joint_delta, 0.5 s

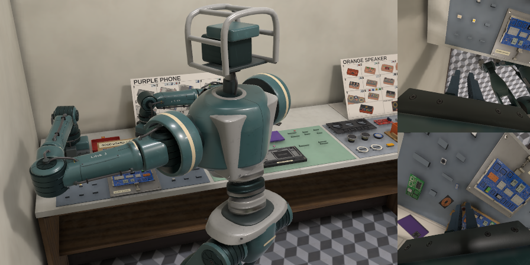R joints 70 17 -78 91 -109 96 53, 453 -25 76, 0 0 -100, -30 96 0, 10. L joints 80 72 -77 114 89 -95 12, 398 332 156, -1 0 -100, -50 -87 0, 18. Torso joints 386. Base. Camera -716 888 953, 61 -63 -48, -71 -70 1

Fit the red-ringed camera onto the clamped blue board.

R489388503437471516746490 B500500500
